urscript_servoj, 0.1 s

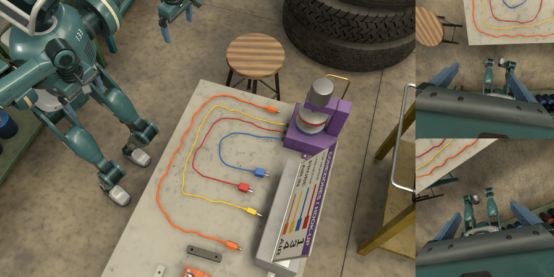R joints 135 36 -96 109 -49 98 -106, 331 -114 356, 0 0 -100, 0 -100 0, 110. L joints -24 137 49 94 133 -99 37, 398 265 387, 0 0 -100, 0 -100 0, 110. Torso joints 349. Base. Camera 1064 -408 1260, -33 38 -86, 80 59 -4
servoj([2.3642, 0.6241, -1.6815, 1.8986, -0.8485, 1.7035, -1.8540]) # right
rq_move(0) # right
servoj([-0.4156, 2.3861, 0.8494, 1.6441, 2.3281, -1.7263, 0.6469]) # left
rq_move(0) # left
set_torso([0.349])
set_base([0.000, 0.000, 0.0000])

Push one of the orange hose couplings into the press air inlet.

servoj([2.3612, 0.6220, -1.6831, 1.8941, -0.8500, 1.7036, -1.8569]) # right
servoj([-0.4199, 2.3879, 0.8486, 1.6397, 2.3277, -1.7254, 0.6440]) # left
set_base([0.030, -0.004, 0.0155])
